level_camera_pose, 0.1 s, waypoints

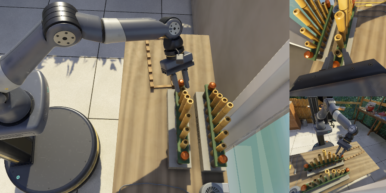R 161 734 411, 28 76 -58, -90 0 -44, 30. Base. Camera 903, 3 89 45, 100 -3 0
R540683353528576442410500456030 B500500500

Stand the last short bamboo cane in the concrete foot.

R536670361528576442410500456030 B500499500
